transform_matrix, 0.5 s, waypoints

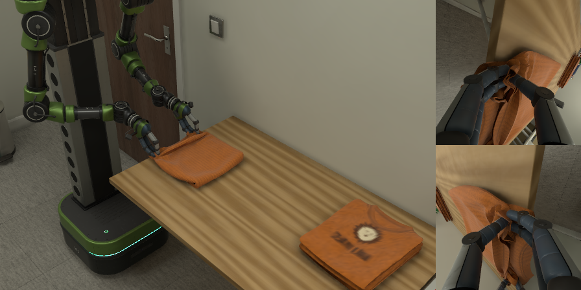R 413 22 804, 66 8 -74, -74 -8 -67, 0, tips 0 -8 146, 12 6 147, -12 6 147. L 411 243 803, 66 14 -74, 72 16 67, 0, tips 0 7 146, 12 -6 147, -12 -6 147. Base. Camera 1906 -1002 2109, -60 55 -58, 68 73 0
right matrix: 0.113 -0.738 0.665 0.413 -0.994 -0.083 0.077 0.022 -0.001 -0.669 -0.743 0.804; gripper: 0.000; thumb: 0.000 -0.008 0.146; index: 0.012 0.006 0.147; middle: -0.012 0.006 0.147
left matrix: -0.207 0.724 0.658 0.411 0.978 0.156 0.136 0.243 -0.004 0.672 -0.741 0.803; gripper: 0.000; thumb: 0.000 0.007 0.146; index: 0.012 -0.006 0.147; middle: -0.012 -0.006 0.147
base: 0.000 0.000 0.000

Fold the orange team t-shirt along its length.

right matrix: 0.113 -0.739 0.664 0.409 -0.994 -0.083 0.076 0.019 -0.001 -0.669 -0.744 0.814; thumb: 0.000 0.023 0.127; index: 0.012 -0.018 0.134; middle: -0.012 -0.018 0.134
left matrix: -0.207 0.725 0.657 0.407 0.978 0.155 0.137 0.245 -0.003 0.671 -0.741 0.813; thumb: 0.000 -0.023 0.127; index: 0.012 0.017 0.134; middle: -0.012 0.017 0.134
